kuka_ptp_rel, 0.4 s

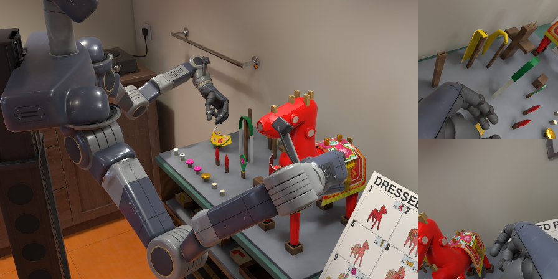R joints 57 62 -13 69 90 -102 11, 502 -381 338, 3 86 -51, 99 4 13, 20, tips 17 23 106, 17 72 107, 6 44 74, -10 40 66, -21 39 60. L joints 60 58 -39 48 86 -107 -7, 471 385 127, -40 -76 -52, -91 26 33, 13, tips 15 -33 125, 24 -61 125, 6 -61 125, -10 -40 66, -21 -39 60. Torso joints 513. Base. Camera 134 -1200 832, 18 88 -44, 98 -21 -4

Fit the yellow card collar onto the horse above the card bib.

R: GRIP(19.8)
L: PTP_REL {A1 -5.26, A2 6.11, A3 0.90, A4 -22.18, A5 -0.24, A6 1.13, A7 -6.88}
L: GRIP(12.1)
